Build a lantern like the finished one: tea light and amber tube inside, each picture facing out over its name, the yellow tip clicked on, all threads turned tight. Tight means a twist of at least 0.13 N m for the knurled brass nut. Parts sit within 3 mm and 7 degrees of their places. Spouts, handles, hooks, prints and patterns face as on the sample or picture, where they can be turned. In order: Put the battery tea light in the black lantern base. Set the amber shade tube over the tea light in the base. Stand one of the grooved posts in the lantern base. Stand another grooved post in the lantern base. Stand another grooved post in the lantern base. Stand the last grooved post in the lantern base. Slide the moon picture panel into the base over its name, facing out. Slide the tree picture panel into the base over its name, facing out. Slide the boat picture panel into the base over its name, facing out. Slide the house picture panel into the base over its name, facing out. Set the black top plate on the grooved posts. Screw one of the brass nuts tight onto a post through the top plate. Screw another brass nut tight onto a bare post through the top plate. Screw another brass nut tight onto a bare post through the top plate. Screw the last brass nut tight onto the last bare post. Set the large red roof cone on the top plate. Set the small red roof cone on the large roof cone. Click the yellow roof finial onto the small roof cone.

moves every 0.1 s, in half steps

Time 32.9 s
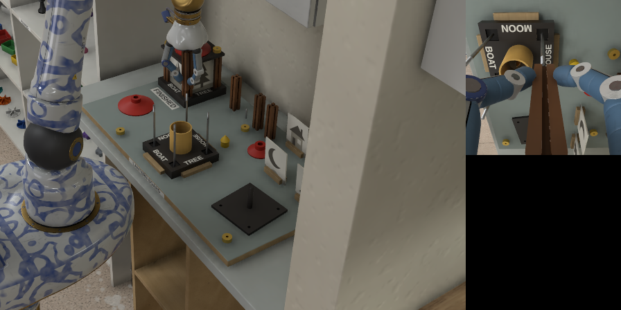C538 R486746633502600500600498509018t500484646i516509646m486508645e438653574

Rt500510495i488490493m510494495
hold
hold
R500502500
R499506497503500502500
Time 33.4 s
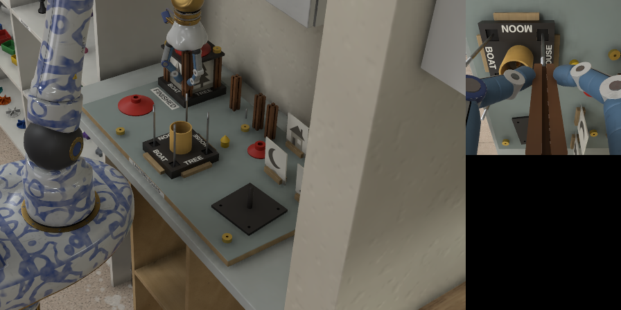C538 R486747633502600500600498509018t500483646i516509646m486508645e438653574

R499510497
R501510498503500502500
R500510500
R500510500
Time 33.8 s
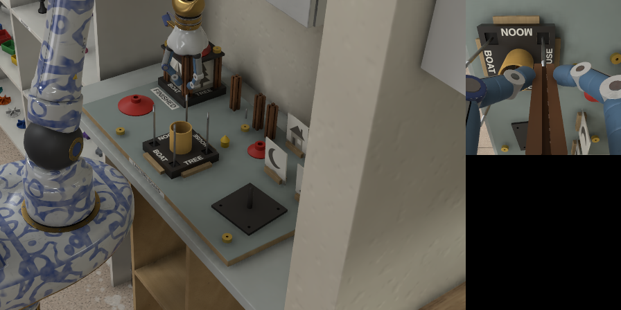C538 R486749632500600502600500509018t500483646i516509646m486508645e439653574

R500510500
R500510500
R501508498
hold
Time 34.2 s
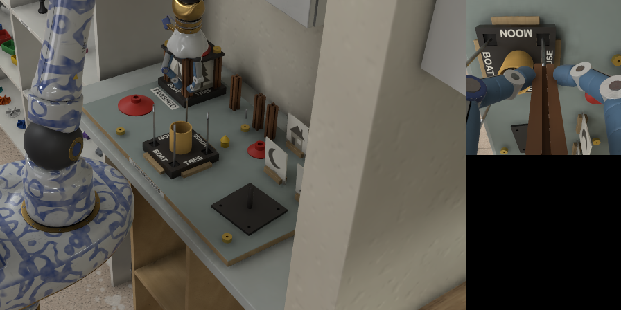C538 R486751632500600502600500509018t500483646i516509646m486508645e439653575

hold
hold
R500514500i488489493
R500532500
R499558502
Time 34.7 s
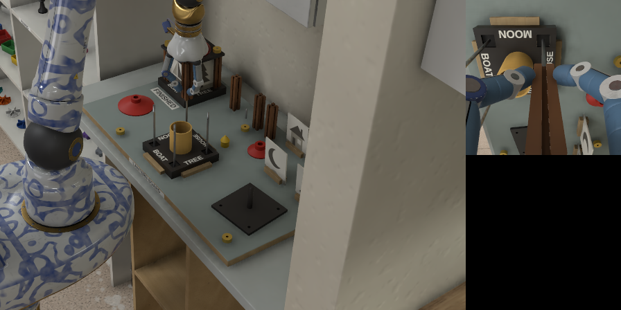C538 R486754632500600502600500509019t500483646i516509646m486508645e440654576

R499578502
R500590500t501512495i487489492
R501586498t501514493i485488490m513492493
R498568499t501515493i483487489m515491492
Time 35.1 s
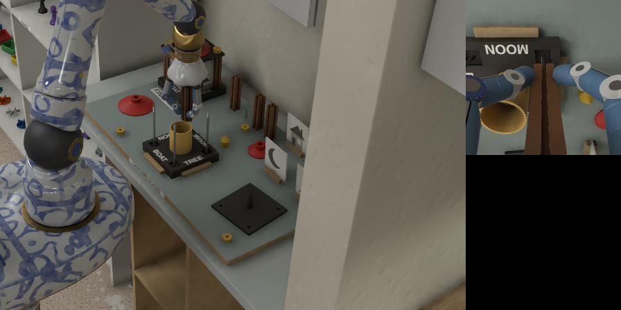C538 R486769632500600502600500509018t500483646i516509646m486508645e444658584

R498548499t501516492i482486488m515491491
R500530500t501516492
R500520500t501511495i488490493m509494496
R500510500t501511495
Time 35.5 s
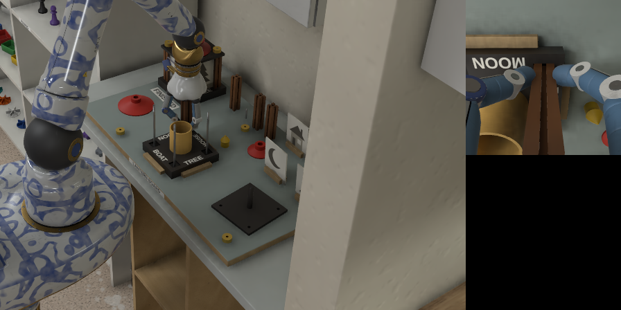C538 R486779632500600502600499509018t500483646i516509646m486508645e447660588

Rt501512495m508494496
Rt501512494i487489492m510494494
Rt501514493i485488491m512492493
Rt501511495i488490493m510494495
Rt500504499i496497498m503498499
Rt500499500i501500500m499500500
R500500500t500498500i501501500m499501500
Rt500498500i501501500m498501500
Rt500498500i502501500m498501500
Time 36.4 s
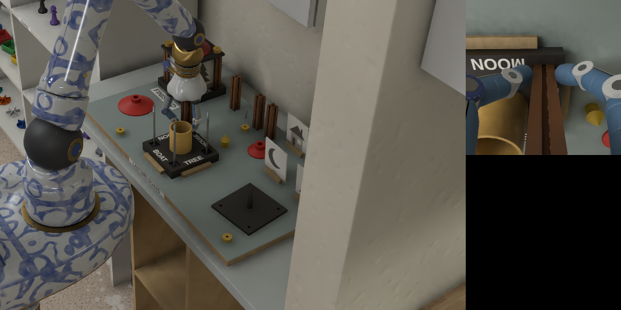C538 R486779632500600502600499509023t500481646i518510646m484509646e447660588

Rt500494500i505503500m494503500
Rt500494500i505503500
Ri503502501m495503501
hold
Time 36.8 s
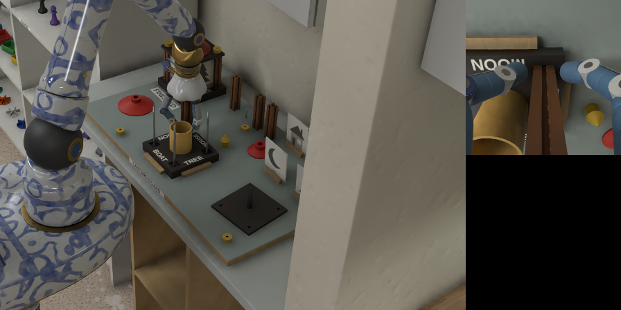C538 R486779632500600502600499509034t500475647i523513646m479512646e447660588

R500498500
R500490500
R500478500
R500456500
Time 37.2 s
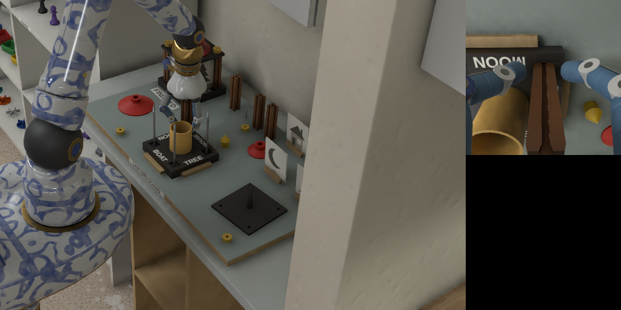C538 R486777632500600502600499509035t500474647i523513647m478513647e446659587

R500434500
R501414498
R502404501500496500500
R515408514503482495500
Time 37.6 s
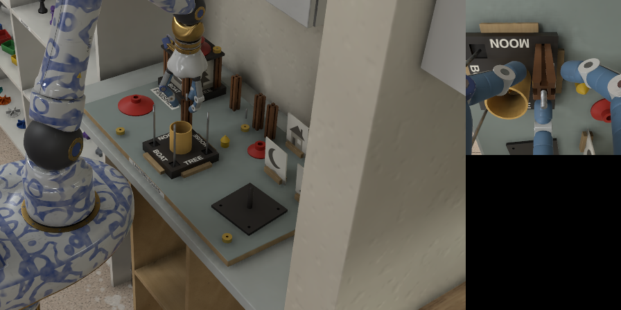C538 R486761633501600503599499510035t500474647i523513647m478513647e442655579

R529422533507464490500
R549446556510444485500
R566468574512428482500
R575490583511422476500
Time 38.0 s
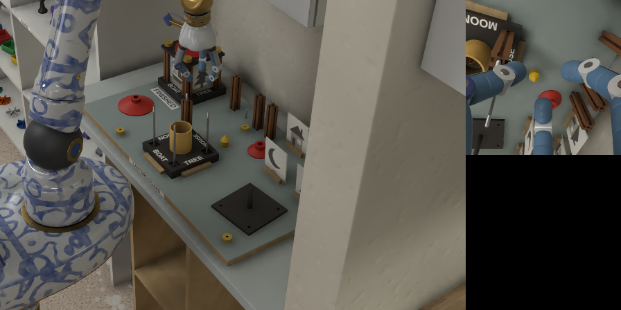C538 R496749643508599510588488545035t500474647i523513647m478513647e443655579

R577506584511420472500
R574520584508424469500
R572532580507434471500e541538546
R558542564504454479500
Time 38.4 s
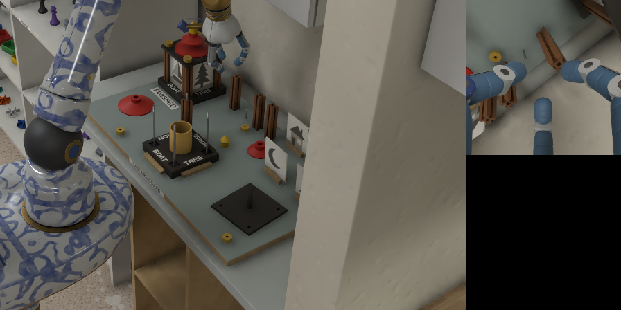C538 R511752661518596522549472582035t500474647i523513647m478513647e452662588

R540548545503476488500
R521542523504490493500
R507534507
R500516500
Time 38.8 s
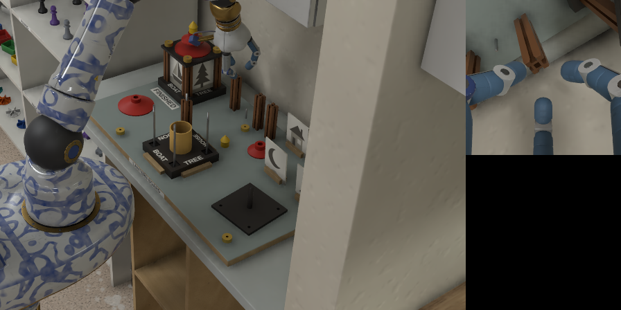C538 R517759667520595525538468587035t500474647i523513647m478513647e457668593

R498506499
hold
hold
R500510500
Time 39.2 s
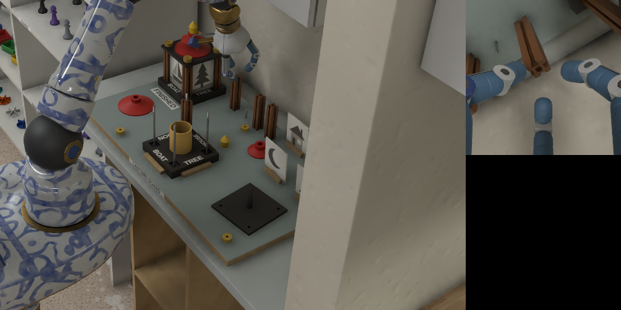C538 R516761667521594526538468587035t500474647i523513647m478513647e457668593

R500522500
R500540500497500501500
R500554500494500506500
R502560504479500517500
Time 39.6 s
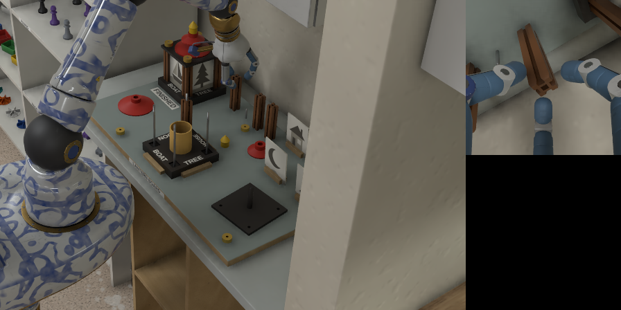C538 R516767667520595525538469587035t500474647i523513647m478513647e459671596

R504560505465500527500
R502558504465500527500
R502550501474500521500
R501536498486500510500
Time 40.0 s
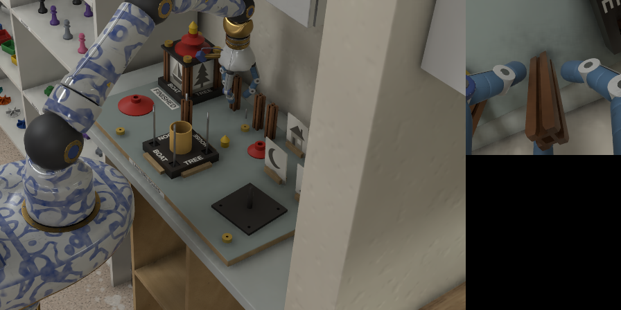C538 R516780668503600502541498591035t500474647i523513647m478513647e468687607

R500524500
R500510500500500500500
hold
R500500500
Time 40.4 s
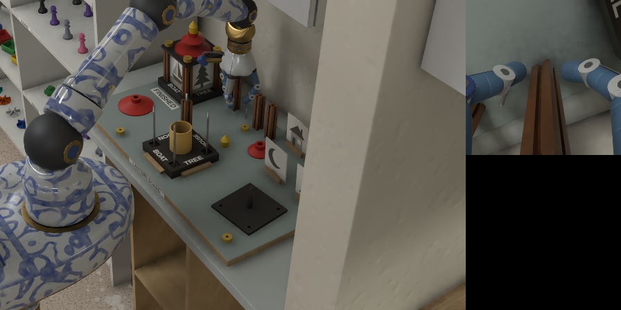C538 R516784667501600499541500591035t500474647i523513647m478513647e469690609

hold
Rt500503500i497498500m502499500
Rt500505500i495497500m504498500
hold
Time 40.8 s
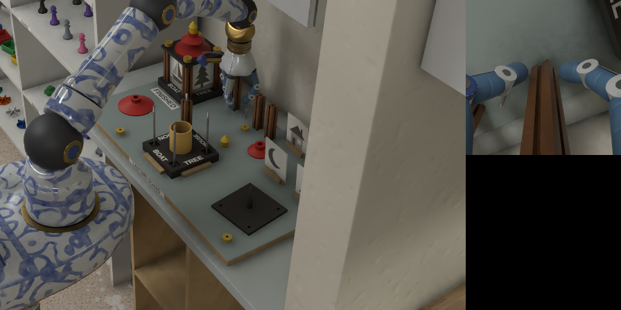C538 R516784668501600500541500591033t500476647i522512647m479512647e469690609

Rt500505500i495497500m504497500
Rt500505500i495497500m504497500
Rt500505500i495497500m504497500
Rt500499500i495497500m501500500
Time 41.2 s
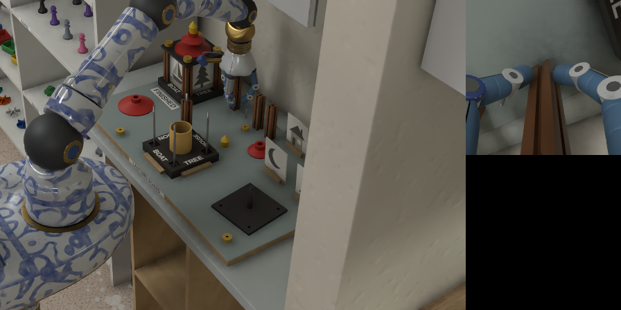C538 R516784668501600500541500591022t500482647i516509647m483510647e469690609

Rt500504498i494497497m506497497
Rt500510495i487493492m514492493
Rt500515493i483490489m518489489
R501498498t500512495i487493492m514491492
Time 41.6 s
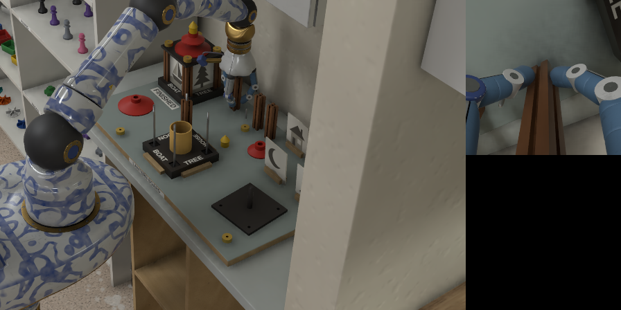C538 R516784668501600500541500591018t500483646i513507646m485510646e469690609

R501488498i488493493
R501476498m512490493
R500462500
R499456497
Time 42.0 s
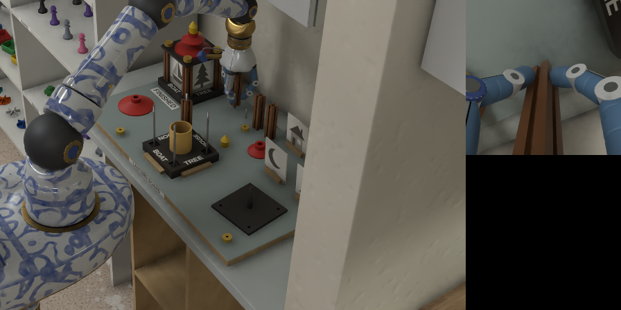C538 R516779668501600500541500591017t500483646i513507646m485509646e469688608

R495466485
R489484469
R479490452
R468486439
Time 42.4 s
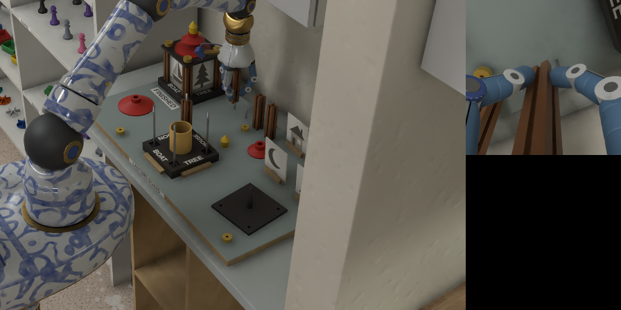C538 R514775662501600500541500591017t500483646i513507646m485509646e466681603

R454470424t500513493i486493492m514488491
R441454416t500515493i484492491m516487490
R435434417t500516491i483491489m518486488
R434420426t500516492i483490490
